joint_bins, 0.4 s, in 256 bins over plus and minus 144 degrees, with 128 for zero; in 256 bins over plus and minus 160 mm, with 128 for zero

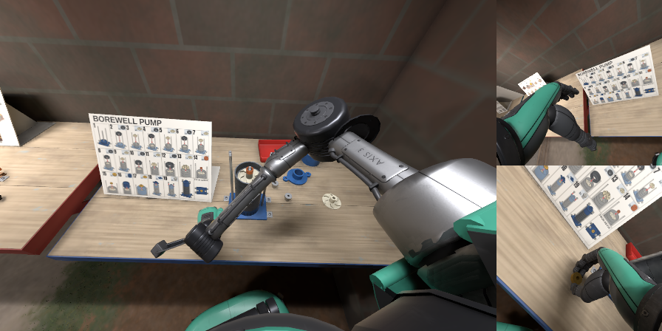R joints 91 13 -127 113 35 -82 124, 379 -9 755, 1 -8 -100, 99 -10 2, 20, tips 15 29 124, 24 64 125, 6 65 126, -10 43 56, -22 41 51. L joints 91 62 -39 120 79 -109 47, 425 247 1210, 0 0 -100, -100 0 0, 96, tips 15 12 123, 21 -106 124, 4 -106 125, -13 -107 122, -28 -104 102. Torso joints 254. Base. Head -20 40. Camera 128 -29 1308, 64 -26 -72, -34 -94 4

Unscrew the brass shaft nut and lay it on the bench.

131 130 130 132 131 126 126 101 128 123 128 127 134 128 128 135 128 128 126 134 128 127 132 128 128 128 128 128 128 128 255 128 128 128 128 128 128 128 128 128 128 128 128 128 128 128 128 128 128 128 128 128
